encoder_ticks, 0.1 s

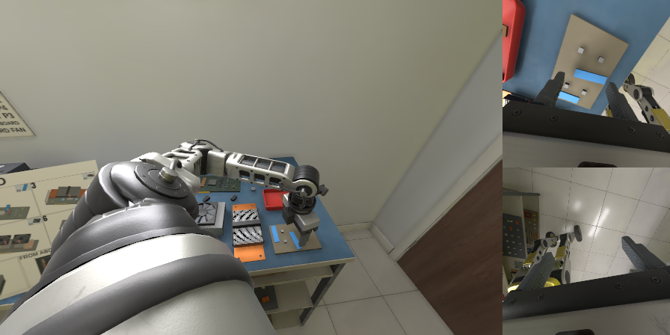R joints 50 88 -21 128 -72 114 -137, 280 -356 1143, 0 0 -100, 0 -100 0, 110. L joints 44 61 -61 119 -116 87 38, 370 259 898, 5 0 -100, -25 -97 -1, 68. Torso joints 473. Base. Head 57 36. Camera 87 74 1362, 44 68 -58, 84 -54 0
2621,3049,1811,3502,1230,3343,487,110,2551,2746,1355,3397,727,3035,2476,68,473,0,0,2048,2700,2452

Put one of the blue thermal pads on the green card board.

2620,3050,1811,3502,1230,3342,487,110,2551,2738,1349,3401,725,3037,2453,68,473,0,0,2048,2698,2452
